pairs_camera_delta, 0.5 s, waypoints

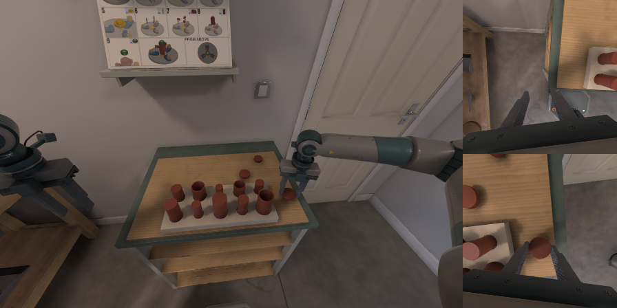R 247 165 656, 0 77 64, 99 10 -12, 57. L -458 160 454, 0 77 64, 96 -19 23, 56. Base. Camera 595, 0 -77 -64

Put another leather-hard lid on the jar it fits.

R: position x=-42 y=-67 z=-87 grip=-3 | L: position x=+0 y=+0 z=+0 | base forward=+0 left=+0 turn_left=+0.0
